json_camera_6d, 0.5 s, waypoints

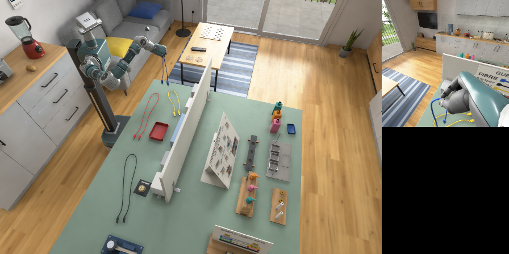R -198 -537 1652, 12 7 99, 98 15 -13, 0, tips 15 37 125, 16 52 126, 6 45 63, -10 43 56, -22 42 51. Base. Camera 2289, -1 -60 -80
{"arm": {"position": [-0.198, -0.537, 1.652], "rotation": [0.163, -0.985, 0.053, 0.979, 0.155, -0.133], "gripper": 0.000, "thumb": [0.015, 0.037, 0.125], "index": [0.016, 0.052, 0.126], "middle": [0.006, 0.045, 0.063], "ring": [-0.010, 0.043, 0.056], "little": [-0.022, 0.042, 0.051]}, "base": [0.000, 0.000, 0.000]}

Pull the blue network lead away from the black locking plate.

{"arm": {"position": [-0.198, -0.537, 1.652], "rotation": [0.163, -0.985, 0.052, 0.979, 0.155, -0.133], "gripper": 0.000, "thumb": [0.017, 0.057, 0.117], "index": [0.020, 0.032, 0.117], "middle": [0.006, 0.045, 0.063], "ring": [-0.010, 0.042, 0.056], "little": [-0.021, 0.041, 0.051]}, "base": [0.000, 0.000, 0.000]}
